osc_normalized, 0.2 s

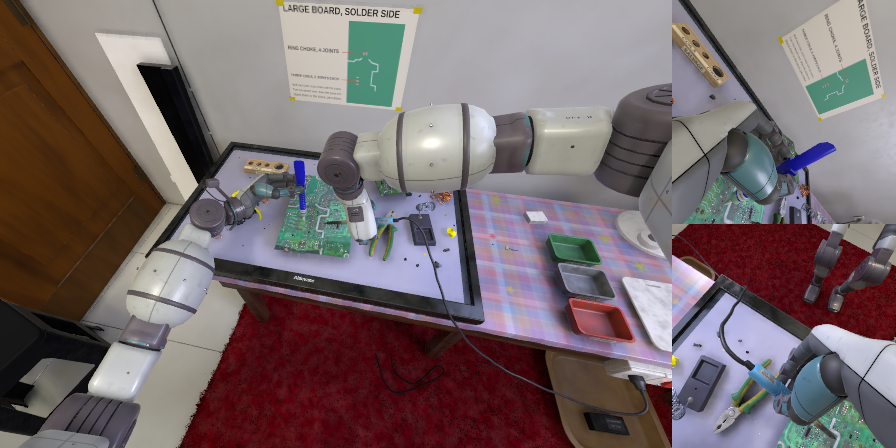R 685 -95 752, 59 -27 -76, -79 -2 -61, 13, tips 21 42 153, 30 75 154, 7 75 155. L 789 108 783, 6 -100 0, -96 -6 27, 23, tips 21 -37 153, 30 -83 154, 6 -78 155. Base. Head 0 52. Camera 231 0 1315, 62 0 -78, 0 -100 0

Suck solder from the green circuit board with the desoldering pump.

[0.284, -0.009, 0.035, -0.019, 0.002, 0.002, 1.00, 0.000, 0.000, 0.000, 0.000, 0.000, 0.000, 0.000, 0.000, 0.000, 0.258, -0.023, 0.025, 0.009, -0.203, 0.009, 0.87, 0.000, 0.000, 0.000, 0.000, 0.000, 0.000, 0.000, 0.000, 0.000, 0.000, 0.000, 0.000, 0.000, 0.000]
